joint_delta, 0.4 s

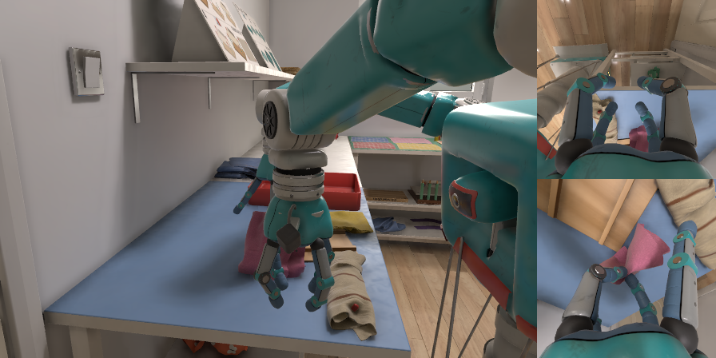R joints 109 40 -89 91 108 -79 -17, 481 -73 116, 0 1 -100, 5 100 1, 0, tips 0 -7 120, 83 0 119, 0 6 120, -84 0 118. L joints 119 67 -108 116 -68 69 105, 424 225 121, -1 1 -100, 74 67 0, 43, tips 0 29 123, 28 0 123, 0 -28 123, -28 0 123. Torso joints 296. Base. Camera 405 646 371, 12 -96 -24, -99 -13 0

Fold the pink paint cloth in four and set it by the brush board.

R484522494527485512500500t500516489i502500498m500477483r499500500 L500500500500500500500501t500501500i500500500m500499500r500500500 B500500500
